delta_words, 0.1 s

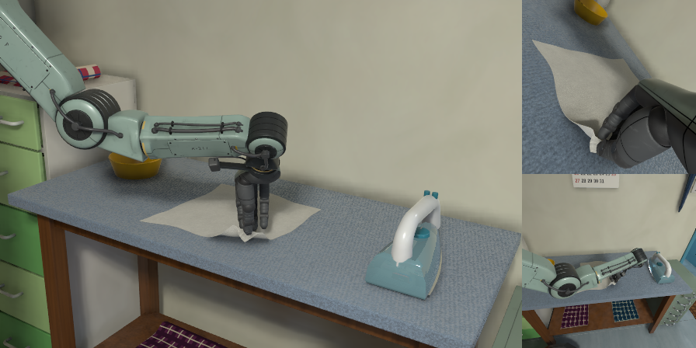R -17 521 1153, 0 100 0, -13 0 99, 0, tips 20 44 149, 27 65 150, 5 60 150, -16 59 146. Camera 560, 1 33 94, 100 -2 0

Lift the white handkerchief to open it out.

R right 13 up 22 away 19 cw 9t500506500i500495500m500498500r500500500
